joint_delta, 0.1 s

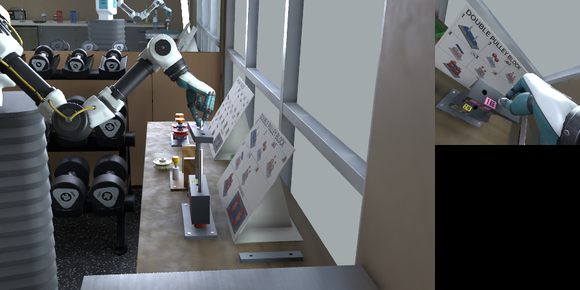R joints 36 28 97 11 -98 8, 538 -449 302, -5 -17 -98, 96 -27 0, 0, tips 16 44 124, 17 50 124, 6 45 63, -10 43 56, -22 42 51. Torso joints 447. Base. Camera 79 -1732 661, 35 89 -30, 93 -36 2

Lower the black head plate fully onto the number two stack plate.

R504500501500496499501t504528486i505475486m500500500r500500500l500500500 B500500500
